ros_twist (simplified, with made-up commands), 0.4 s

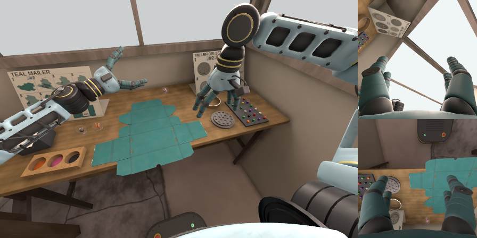R 396 -222 1085, 0 0 -100, 0 100 0, 112, tips 19 -66 131, 19 66 131, -19 66 131, -19 -66 131. L 621 36 1151, 57 -81 10, 50 44 74, 112, tips 19 66 131, 19 -66 131, -19 -66 131, -19 66 131. Base. Camera 131 -21 1351, 66 -18 -73, -26 -97 0

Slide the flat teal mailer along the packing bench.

right_twist: {linear: {x: 0.000, y: 0.001, z: 0.000}, angular: {x: 0.00, y: 0.00, z: 0.00}}
right_gripper: {position: 0.112}
right_thumb: {thumb_x: 0.000, thumb_y: 0.000, thumb_z: 0.000}
right_index: {index_x: 0.000, index_y: 0.000, index_z: 0.000}
right_middle: {middle_x: 0.000, middle_y: 0.000, middle_z: 0.000}
right_ring: {ring_x: 0.000, ring_y: 0.000, ring_z: 0.000}
left_twist: {linear: {x: 0.063, y: 0.218, z: -0.212}, angular: {x: -0.82, y: 1.47, z: 1.19}}
left_gripper: {position: 0.112}
left_thumb: {thumb_x: 0.000, thumb_y: 0.000, thumb_z: 0.000}
left_index: {index_x: 0.000, index_y: 0.000, index_z: 0.000}
left_middle: {middle_x: 0.000, middle_y: 0.000, middle_z: 0.000}
left_ring: {ring_x: 0.000, ring_y: 0.000, ring_z: 0.000}
cmd_vel: {linear: {x: 0.000, y: 0.000}, angular: {z: 0.000}}
